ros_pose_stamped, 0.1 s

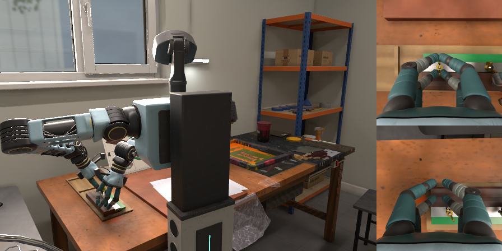R 185 263 54, -7 47 -88, 99 14 0, 9, tips 19 -13 131, 19 13 131, -19 13 131, -19 -13 131. L 335 234 62, 7 -49 -87, -99 -14 0, 0, tips 19 6 130, 19 -8 131, -19 -8 131, -19 8 131. Base. Camera -829 476 574, 84 -50 -21, -51 -86 0
right_pose: {position: {x: 0.1849, y: 0.2634, z: 0.0539}, orientation: {x: -0.636, y: -0.732, z: -0.159, w: 0.184}}
right_gripper: {position: 0.0095}
right_thumb: {thumb_x: 0.0189, thumb_y: -0.0127, thumb_z: 0.1310}
right_index: {index_x: 0.0186, index_y: 0.0129, index_z: 0.1310}
right_middle: {middle_x: -0.0186, middle_y: 0.0131, middle_z: 0.1311}
right_ring: {ring_x: -0.0186, ring_y: -0.0126, ring_z: 0.1311}
left_pose: {position: {x: 0.3350, y: 0.2337, z: 0.0624}, orientation: {x: 0.730, y: -0.633, z: 0.196, w: 0.169}}
left_gripper: {position: 0.0000}
left_thumb: {thumb_x: 0.0190, thumb_y: 0.0059, thumb_z: 0.1303}
left_index: {index_x: 0.0186, index_y: -0.0075, index_z: 0.1305}
left_middle: {middle_x: -0.0186, middle_y: -0.0075, middle_z: 0.1308}
left_ring: {ring_x: -0.0186, ring_y: 0.0084, ring_z: 0.1307}
base: {forward: 0.0000, left: 0.0000, turn_left: 0.000}

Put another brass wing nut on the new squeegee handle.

right_pose: {position: {x: 0.1858, y: 0.2632, z: 0.0470}, orientation: {x: -0.636, y: -0.732, z: -0.159, w: 0.184}}
right_gripper: {position: 0.0093}
right_thumb: {thumb_x: 0.0191, thumb_y: -0.0127, thumb_z: 0.1310}
right_index: {index_x: 0.0186, index_y: 0.0124, index_z: 0.1310}
right_middle: {middle_x: -0.0186, middle_y: 0.0141, middle_z: 0.1322}
right_ring: {ring_x: -0.0186, ring_y: -0.0150, ring_z: 0.1328}
left_pose: {position: {x: 0.3352, y: 0.2339, z: 0.0598}, orientation: {x: 0.730, y: -0.633, z: 0.196, w: 0.169}}
left_thumb: {thumb_x: 0.0190, thumb_y: 0.0036, thumb_z: 0.1296}
left_index: {index_x: 0.0186, index_y: -0.0039, index_z: 0.1286}
left_middle: {middle_x: -0.0186, middle_y: -0.0020, middle_z: 0.1286}
left_ring: {ring_x: -0.0186, ring_y: 0.0037, ring_z: 0.1287}
